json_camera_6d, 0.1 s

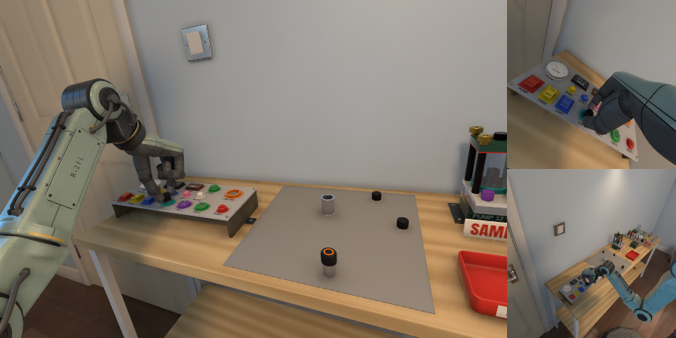R -212 55 652, 10 93 37, 42 -37 83, 7, tips 20 38 149, 21 76 150, 8 53 77, -13 51 68. Camera 333, -12 -93 -35
{"arm": {"position": [-0.212, 0.055, 0.652], "rotation": [-0.904, -0.070, 0.422, 0.416, -0.372, 0.830], "gripper": 0.007, "thumb": [0.020, 0.038, 0.149], "index": [0.021, 0.076, 0.150], "middle": [0.008, 0.053, 0.077], "ring": [-0.013, 0.051, 0.068]}}

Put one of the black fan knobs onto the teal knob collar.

{"arm": {"position": [-0.212, 0.051, 0.650], "rotation": [-0.904, -0.070, 0.422, 0.416, -0.372, 0.829], "gripper": 0.009, "thumb": [0.020, 0.036, 0.149], "index": [0.020, 0.078, 0.150], "middle": [0.008, 0.053, 0.077], "ring": [-0.013, 0.051, 0.068]}}
